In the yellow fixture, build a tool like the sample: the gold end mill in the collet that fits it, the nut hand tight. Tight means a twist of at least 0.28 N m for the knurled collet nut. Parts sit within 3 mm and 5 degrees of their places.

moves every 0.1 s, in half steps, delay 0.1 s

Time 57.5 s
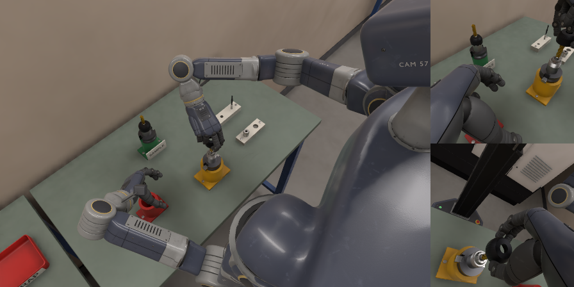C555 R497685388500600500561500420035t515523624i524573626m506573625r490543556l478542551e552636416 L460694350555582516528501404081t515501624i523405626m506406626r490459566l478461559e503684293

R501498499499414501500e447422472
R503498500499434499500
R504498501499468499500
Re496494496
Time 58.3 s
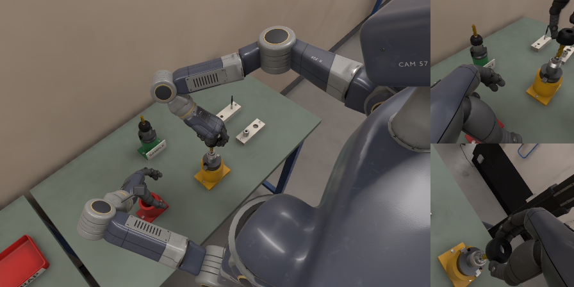C555 R497684388501600499596499473035t515523624i524573626m506573625r490543556l478542551e541620410 L460694350555582516528501404081t515501624i523405626m506406626r490459566l478461559e503684293

R503510500
R503516503
R503518500501500501500
R503520500
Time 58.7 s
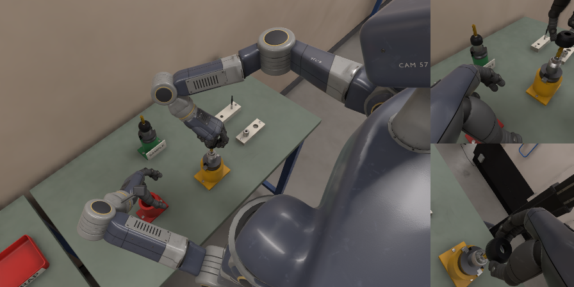C555 R497686388500600500596500473035t515523624i524573626m506573625r490543556l478542551e541622410 L460694350555582516528501404081t515501624i523405626m506406626r490459566l478461559e503684293

R503520500
R503518500
R504518498
R504516498
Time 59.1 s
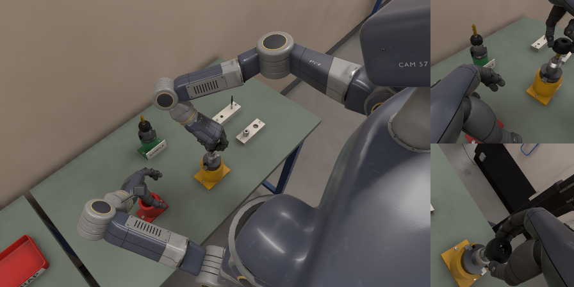C555 R497692388500600501596500473035t515523624i524573626m506573625r490543556l478542551e541625409 L460694350555582516528501404081t515501624i523405626m506406626r490459566l478461559e503684293

R503514500t502513498i498494499
R503510500
R503504500
hold
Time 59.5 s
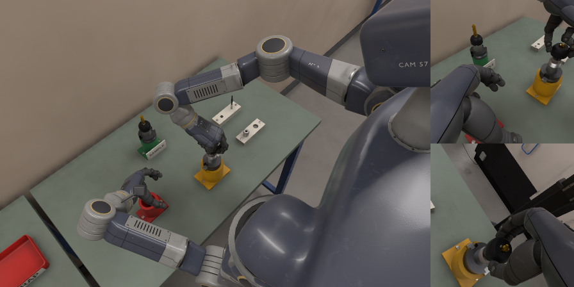C555 R497695388500600501596500473035t516523624i523573626m506573625r490543556l478542551e541626409 L460694350555582516528501404081t515501624i523405626m506406626r490459566l478461559e503684293

Rt500511497m500494498
Rt500510498i500495499
hold
Rt500511498
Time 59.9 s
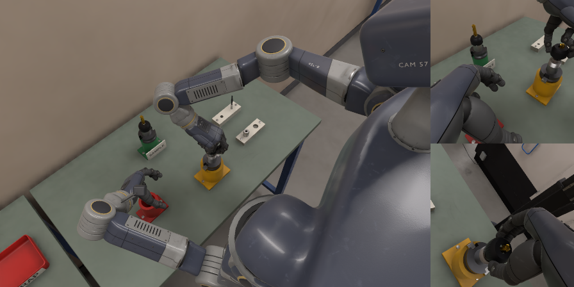C555 R497695388500600501596500473035t516523624i523573625m506573625r490543556l478542551e541626409 L460694350555582516528501404081t515501624i523405626m506406626r490459566l478461559e503684293

Rt500512497
R504498501i499495499
hold
Rt501513497i499494499
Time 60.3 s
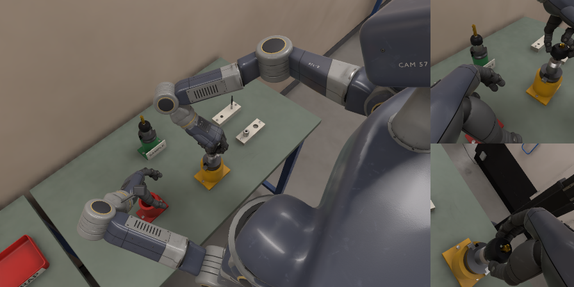C555 R497695388500600501596500473035t516523624i523573625m506573625r490543556l478542551e541626409 L460694350555582516528501404081t515501624i523405626m506406626r490459566l478461559e503684293

Rt501514497i499493499m500493498
R504500498t501515497m500492498
R503508497
R503514497
R504516498497502500500t500514497m500493498
R503516500t500513497i499494499e498502496
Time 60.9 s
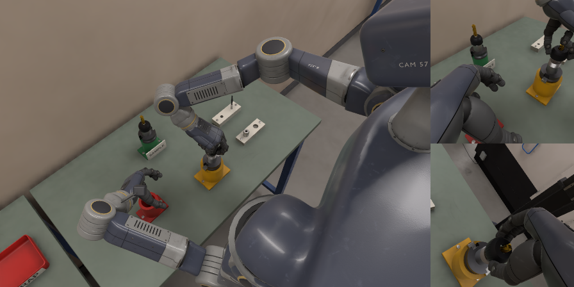C555 R497697388500600501596500473035t516523624i523573625m506573625r490543556l478542551e541627408 L460694350555582516528501404081t515501624i523405626m506406626r490459566l478461559e503684293

R503514500500500500500t500512497
R501512499
R503514500m500494499
R504512498
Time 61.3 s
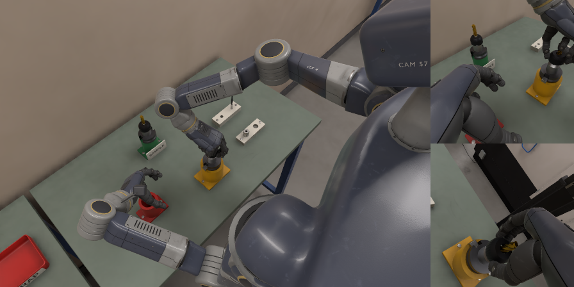C555 R497701388500600500596500472035t515523624i523573625m506573625r490543556l478542551e540629407 L460694350555582516528501404081t515501624i523405626m506406626r490459566l478461559e503684293

R504506498
hold
Rt501514497m500493498
hold
R504500498500508500500
R504502498500546500500
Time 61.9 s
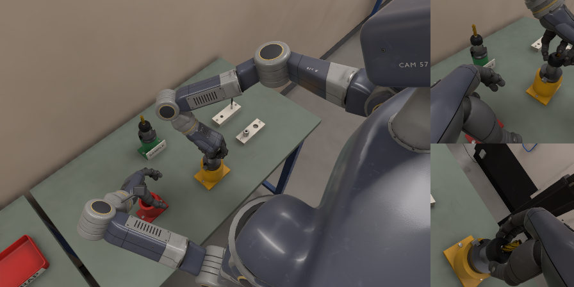C555 R497702388500600500596500472035t515523624i523573625m506573625r490543556l478542551e540629407 L460694350555582516528501404081t515501624i523405626m506406626r490459566l478461559e503684293

R506502500499586501500e543520539
R506502500499604501500
R506502500500608500500e578526555
R507502498500608500500
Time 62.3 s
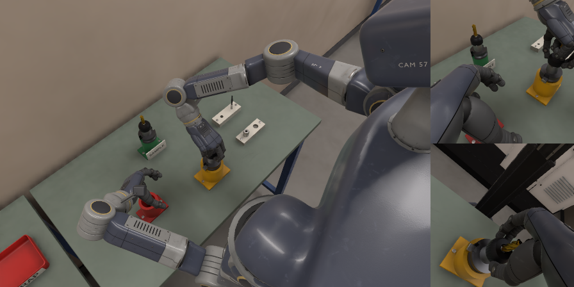C555 R497702388500600500568500427035t515523624i523573625m506573625r490543556l478542551e549633414 L460694350555582516528501404081t515501624i523405626m506406626r490459566l478461559e503684293

R506502497499608501500e602528550
R506502497499608501500
R506502497500608500500e605520531
R504502498499602501500
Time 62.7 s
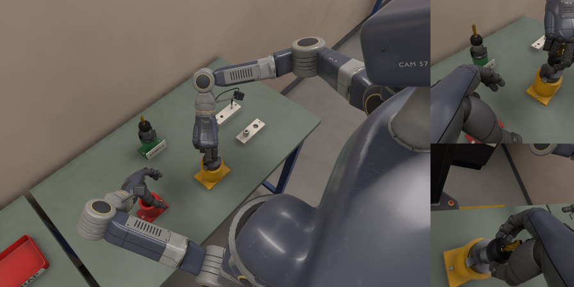C555 R498702388500600501492501400035t514523624i523572625m506573625r490543556l478542551e570638425 L460694350555582516528501404081t515501624i523405626m506406626r490459566l478461559e503684293

R504502498499596501500t504515497e580498518
R503502497500590500500
R503502497500582500500e543492507
R504502496499574501500e539530491
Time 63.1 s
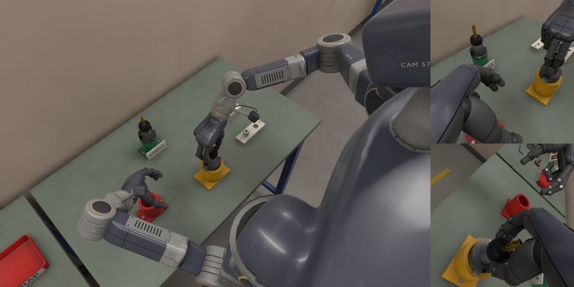C555 R498702388500600501427501431035t514523624i523573625m506573625r490543556l478542551e587638430 L461693350555582516528501404081t515501624i523405626m506406626r490459566l478461559e503684293

R504502496499574501500e536566474
R504502496500576500500
R504502496501580499500
R501502496500592500500
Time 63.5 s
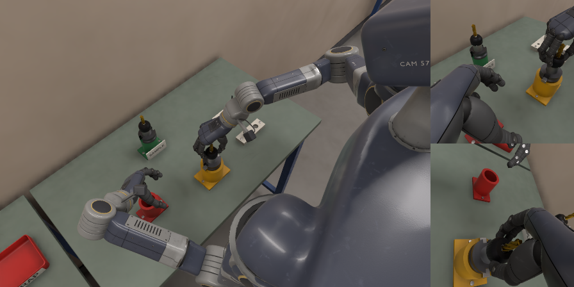C555 R498702388500600500402500482035t514524624i523573625m506574625r490543556l478542551e595648426 L460694350555582516528501404081t515501624i523405626m506406626r490459566l478461559e503684293

R500502497500602500500t503513498i499493499
R501500499500608500500e438570435
R500500500501610499500
R500502500501610499500t502512497e408534437
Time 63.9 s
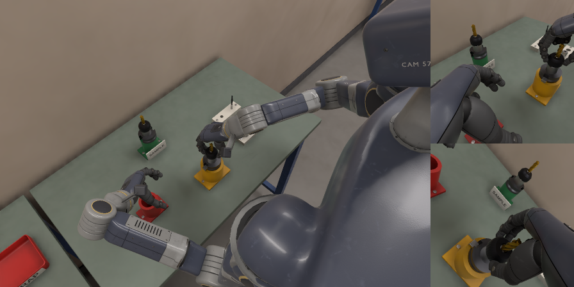C555 R498702388500600499415500553035t515524624i523574626m506574625r490543556l478542551e588665413 L461693350555582516528501404081t515501624i523405626m506406626r490459566l478461559e503684293

R503502500501602499500t501509498i499495499m500495499
R503502500503568500500t500503500i500499500m500499500
R504502498503532500500t500499500i500501500m500501500
R506502500501506499500t500498500i500503500m500503500
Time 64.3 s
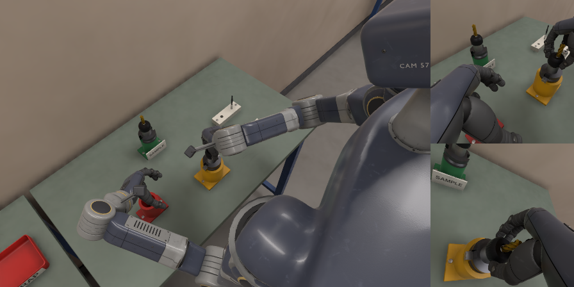C555 R497702388499600499469500595036t515523624i523573626m506574625r490543556l478542551e572670401 L460694350555582516528501404081t515501624i523405626m506406626r490459566l478461559e503684293

R504500501500486500500t501497500i500504500m500503500
R501498501500448500500t500497500i500504500m500504500e542492532
R503498500500412500500i500502500m500501500
R503498500500398500500t500497500r500499502l500499501e588474559
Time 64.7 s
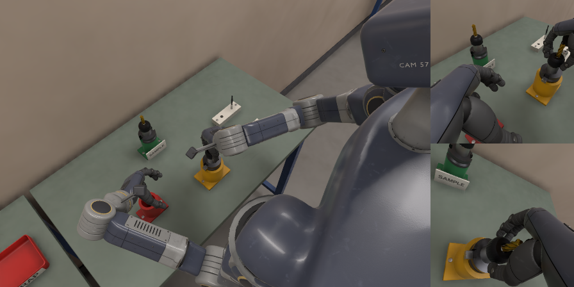C555 R497702388500600500455500590043t515520625i523578626m506577625r490543556l478542551e575669404 L460694350555582516528501404081t515501624i523405626m506406626r490459566l478461559e503684293

R504498498499394501500i500499500r500498506l501498505e579456565
R504498498499394501500t500498500r500499504l500498504
R503498500499396501500r500497504l501499506e548424565
R503498500499406501500r500498504
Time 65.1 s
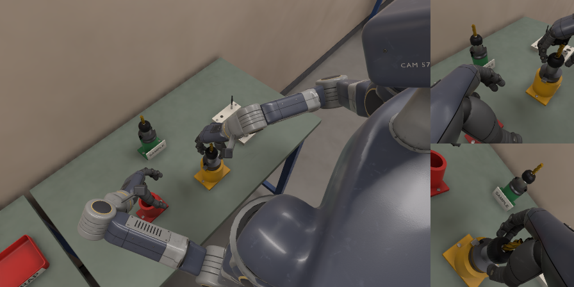C555 R498703387501600500405501531045t515517625i523578626m506577625r490541560l478540554e592661417 L461694350555582516528501404081t515501624i523405626m506406626r490459566l478461559e503684293

R501498501499416501500l501500504
R500498500499422501500l500500502
R500496500499424501500r500500502
R500496500499424501500r500501501
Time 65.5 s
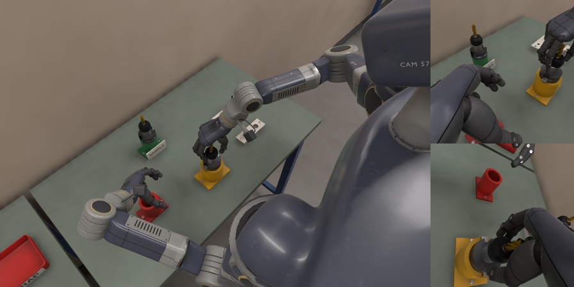C555 R498703388501600500406501465046t515517625i523577626m506577625r490539564l479539559e593644428 L460694350555582516528501404081t515501624i523405626m506406626r490459566l478461559e503684293

R500498500499420501500r500501501
R500498497499410501500
R500498497500404500500r500500501
R500498497500398500500e405484481
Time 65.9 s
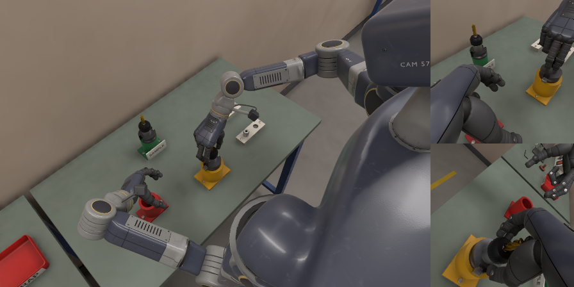C555 R498703388500600500445500416046t515517625i523577626m506577625r490540566l479539559e584642427 L461693350555582516528501404081t515501624i523405626m506406626r490459566l478461559e503684293

R500498497500394500500
R500498497501394501500e392472463
R501498499501396501500
R503498500500394500500
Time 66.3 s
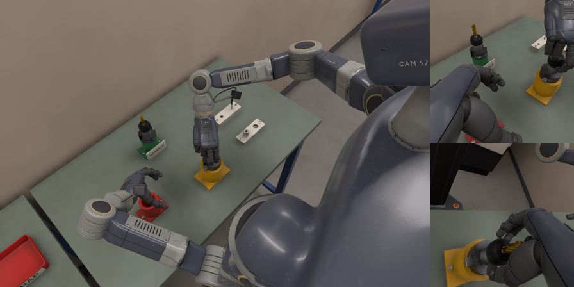C555 R498703388500600500521500402046t515517625i523577626m506577625r490540566l479539559e563638422 L460694350555582516528501404081t515501624i523405626m506406626r490459566l478461559e503684293

R503500500501394499500e411470443
R503500500503394500500
R501498501501410501500t500505500i500495500m500495500
R503498500501446501500
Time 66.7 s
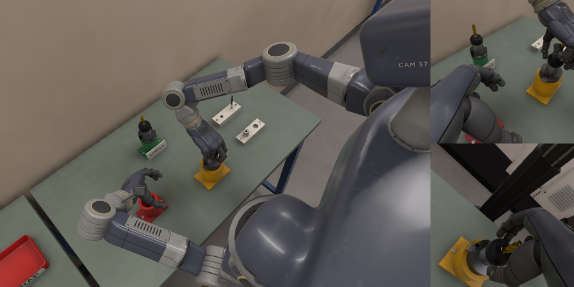C555 R498702387500600499590500456046t515516625i523577626m506577625r490540566l479539559e542632409 L460694350555582516528501404081t515501624i523405626m506406626r490459566l478461559e503684293

R503500500503476500500t500505500i500494500m500495500
Rt500505499i500498499m500499499
R504500501t500514497i500495498m500496498r500500497l500500498
Rt501519496i499493498m500494498l501500497
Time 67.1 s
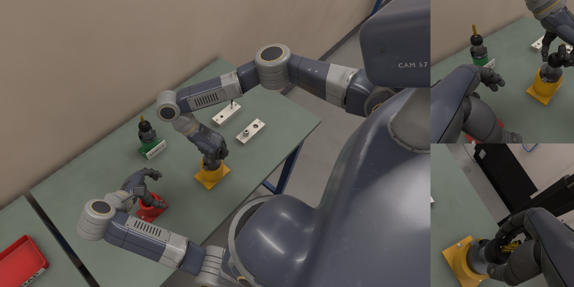C555 R497702387500600500596500472038t516519625i523572626m506572625r490540566l479539559e541631407 L460694350555582516528501404081t515501624i523405626m506406626r490459566l478461559e503684293

Rt502520495i499492498m500493498r500500497
R506498500500516500500t502522494i499490498m500492498r500500497l501501498e502496504
R506498500500558500500t502523494i499489498m500490497r500500497l500500498
R506500500500594500500t502522495m500491498r500500497l500500498
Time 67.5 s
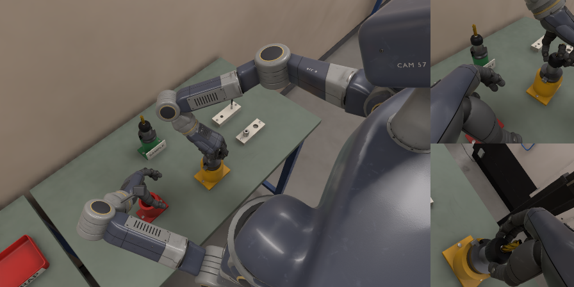C555 R497702388500600500595500468035t515522624i524572625m506571624r490540563l479540556e541631408 L460694350555582516528501404081t515501624i523405626m506406626r490459566l478461559e503684293

R506500500499608501500t503520495i499490498r500500497l500500498e569526552
R506500500499610501500t503518496i499491499m499493498l500501498
R506500500500608500500t504516497i499493499r500501497l500501498e595528551
R504500498500608500500t504514497i499494499m500494498l500501498
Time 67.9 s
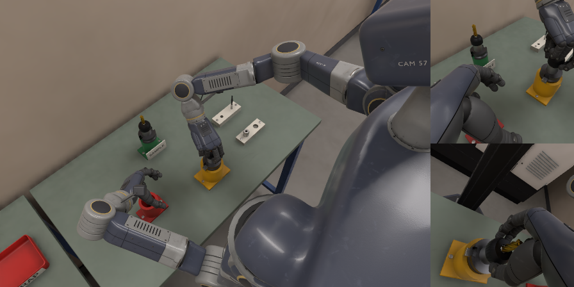C555 R497702388500600500546500411035t514521624i524571625m506571625r490540559l479540554e555636418 L460694350555582516528501404081t515501624i523405626m506406626r490459566l478461559e503684293

R504500498500610500500t504513498i499495499m500496499l500501498e608526537
R506500500499608501500t504512498r499501499 L503498500
R506500500499604501500t503511498e594512520
R504500498500598500500r499502499
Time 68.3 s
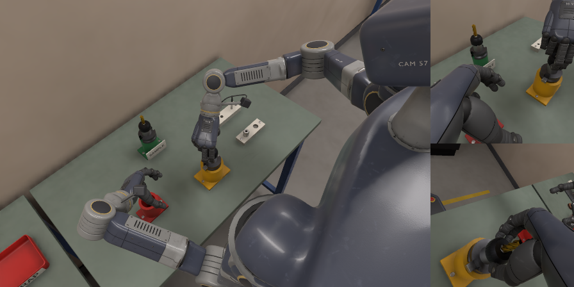C555 R497703388500600501467501406035t514521624i523572625m506572625r490541557l478542551e578642426 L460694350555582517528501404081t515501624i523405626m506406626r490459566l478461559e503684293

R506500497500592500500t504511498e562504507
R507500496499586501500t504512498m500495499e553538487
R506500497499582501500t504513498i499493499m500494499e545564471
R504500496500582500500m500493498
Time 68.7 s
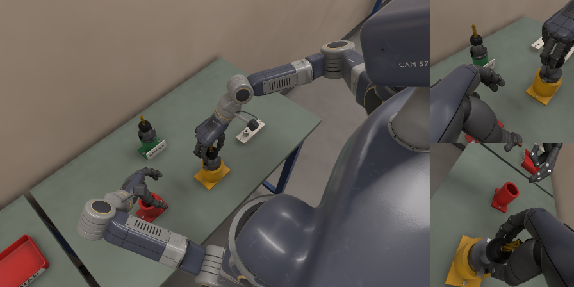C555 R497703388500600500414500450036t514522624i523572625m506572625r490542556l478542551e592645427 L460694350555582516528501404081t515501624i523405626m506406626r490459566l478461559e503684293

R504500496500582500500i499492498
R503500494500590500500t503511497
R503500494500600500500
R501500496500608500500
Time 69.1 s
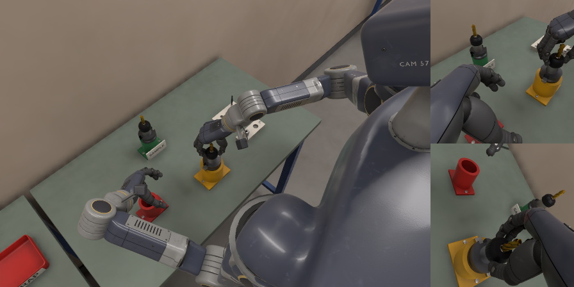C555 R498703388500600500401500512035t515522624i523573625m506572625r490543556l478542551e595659418 L461694350555582516528501404081t515501624i523405626m506406626r490459566l478461559e503684293

R501498496500610500500t503514497i500491498m500493498e423550435
R501498496501608499500t503519496i499490498m500492498
R501500496501606499500t503516497i499491499e405514446
R503498497503576500500t501507499i499497499m500497499
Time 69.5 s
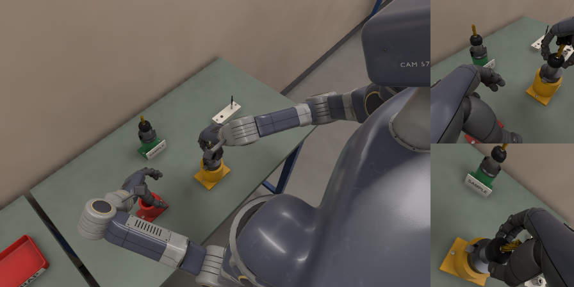C555 R498703388500600499441501580035t516521624i524572625m506571624r490543556l478542551e581671404 L461694350555582516528501404081t515501624i523405626m506406626r490459566l478461559e503684293

R503498497503538500500t500499500i500501500m500501500
R503498497500510500500t500498500i500502500m500502500
R503498497500492500500t500497500i500503500m500503500
R503500500500456500500t500497500
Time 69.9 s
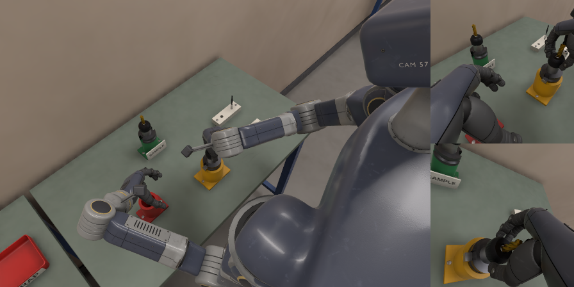C555 R498703388500600500472500596039t515520624i523575625m506574625r490543556l478542551e572672399 L460694350555582516528501404081t515501624i523405626m506406626r490459566l478461559e503684293

R501500501499418501500e573494542
R503498500499398501500t500498500m500501500r500499502l500499501
R504498498500394500500m500501500r501497503e583468557
R504498498500394500500i500501500m500501500r500498506l501498505
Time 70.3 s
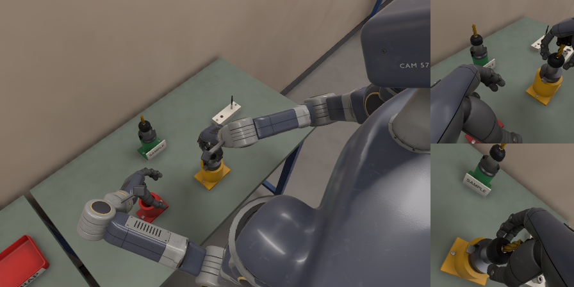C555 R497703388500600500427501569043t515517624i523576625m506576625r490542556l478541551e585670406 L460694350555582517528501404081t515501624i523405626m506406626r490459566l478461559e503684293

R503498500499394501500m500501500l501499504e553432569
R501500499499402501500r500500503
R501498501499414501500r500500502l500500502
R501496501499418501500r500500502
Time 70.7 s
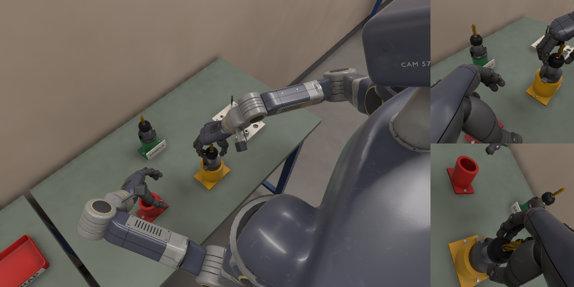C555 R498703387501600501400501496045t515517624i523577625m506577625r490540562l479540556e595657420 L461694350555582516528501404081t515501624i523405626m506406626r490459566l478461559e503684293

R500498500499420501500r500500502l500500502
R499498501499420501500r500500502
R500496500499414501500r500500502l500500502
R500496497499408501500
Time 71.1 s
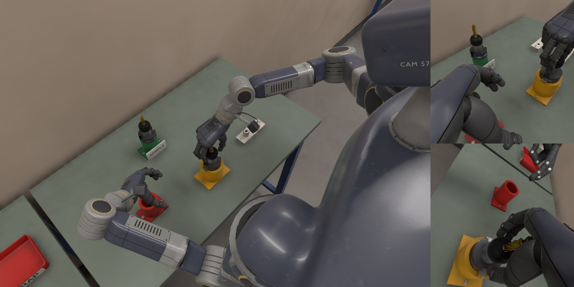C555 R498703388500600501421501439045t515517624i523577625m506577625r490540564l478540558e591646427 L461694350555582516528501404081t515501624i523405626m506406626r490459566l478461559e503684293

R500498497500404500500
R500498497500398500500e399476484
R500498497500394500500
R500498497500394500500
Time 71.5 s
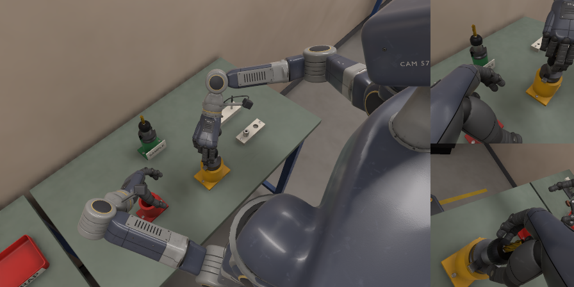C555 R498703388500600500483500401045t515517624i523577625m506577625r490540566l478540559e574643425 L461694350555582516528501404081t515501624i523405626m506406626r490459566l478461559e503684293

R501500499500394500500e396466456
R501498499501394501500l501499501
R503498500503394500500
R503500500503396500500e427472447
